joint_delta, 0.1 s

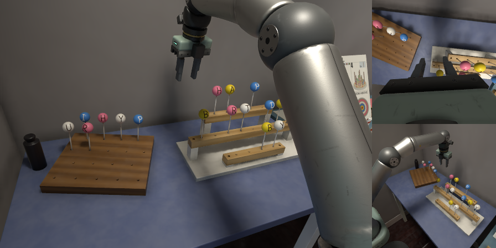R joints 4 41 2 51 2 80 -13, 710 -20 276, 14 5 -99, 18 -98 -3, 45. Torso joints 531. Base. Camera 45 266 543, 78 -35 -52, -37 -93 6

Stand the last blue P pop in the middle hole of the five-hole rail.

R468522514496500477501500
